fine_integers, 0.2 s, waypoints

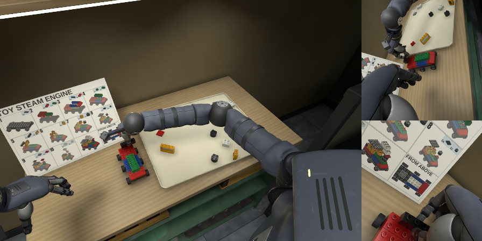R 681 -241 89, -1 0 -100, 85 -53 -1, 2, tips 15 36 124, 16 61 125, 7 45 63, -10 43 55, -22 41 51. L 615 132 254, 0 0 -100, 8 100 0, 96, tips 15 12 123, 21 -106 124, 4 -106 125, -13 -107 122, -28 -104 102. Base. Camera 216 192 818, 32 -63 -71, -89 -46 2
68134,-24108,8864,-27402,-15188,82,190,1524,3625,12378,1618,6111,12492,692,4518,6263,-1012,4319,5545,-2175,4146,5064,61459,13179,25360,-1275,-31381,46,9600,1508,1200,12308,2107,-10566,12424,400,-10619,12530,-1251,-10690,12154,-2812,-10438,10221,0,0,0

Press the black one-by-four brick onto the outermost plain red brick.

68999,-23149,8356,-27780,-14739,-11,28,1725,5300,11731,1865,4423,11845,691,4441,6341,-1040,4264,5560,-2131,4145,5064,61412,13094,25408,-1278,-31380,48,9600,1508,1200,12308,2107,-10565,12424,400,-10619,12530,-1251,-10690,12154,-2812,-10438,10221,-4,-1,-5
